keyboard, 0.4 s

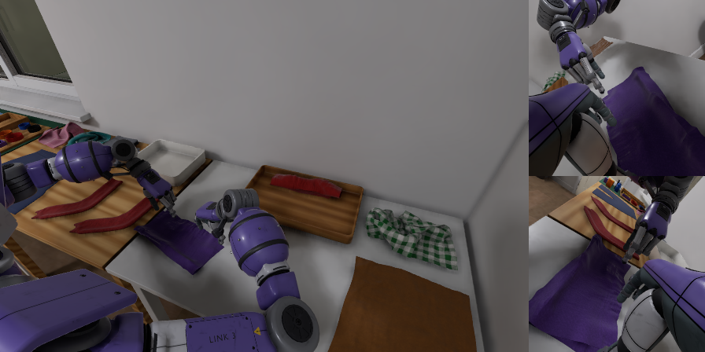R -180 630 543, -9 99 8, -80 -12 59, 45, tips 15 5 124, 15 88 126, 7 44 74, -10 40 66. L -344 629 642, 10 99 -5, -85 11 52, 46, tips 15 -5 124, 15 -88 125, 6 -43 74, -10 -41 66. Base. Camera 1468, -2 61 79, 100 3 0

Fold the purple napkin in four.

R> a29 r1 s26 k2 e1 l2 L> a12 r2 s26 i1 e3 j2 x1
